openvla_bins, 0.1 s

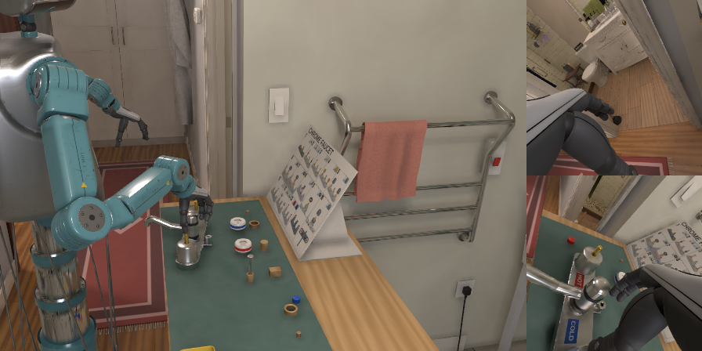R -189 129 1404, -2 92 39, 51 -33 80, 70, tips 15 4 124, 24 88 125, 7 90 126. L -479 -128 1851, -2 92 39, -71 27 -66, 96, tips 15 12 123, 21 -106 124, 4 -106 125. Base. Camera 780, 2 -92 -39

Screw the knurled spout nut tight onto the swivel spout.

127 127 130 128 128 128 180 128 130 128 128 126 128 128 125 128 128 128 128 128 128 128 255 128 128 128 128 128 128 128 128 128 128 128 128
